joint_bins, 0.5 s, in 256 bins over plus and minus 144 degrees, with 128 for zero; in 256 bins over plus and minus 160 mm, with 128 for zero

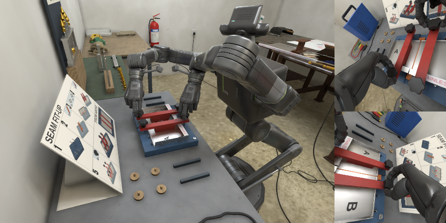R joints 109 33 -85 88 103 -62 -14, 566 -43 896, 0 0 -100, 37 93 0, 31, tips 14 24 124, 24 70 125, 6 70 125, -10 43 56, -22 42 51. L joints 138 8 -104 121 102 -100 154, 378 38 896, 0 0 -100, -66 -75 0, 31, tips 16 -24 124, 23 -69 125, 6 -70 125, -10 -43 56, -22 -42 51. Torso joints 149. Base. Camera 677 658 1353, -28 -79 -55, -95 32 2

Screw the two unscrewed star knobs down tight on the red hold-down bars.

135 126 121 139 102 121 188 43 130 129 128 129 127 128 127 126 127 128 128 128 128 128 128 126 142 130 141 109 142 94 41 128 130 128 129 127 128 128 128 128 128 128 128 128 128 128 128 128 128 128
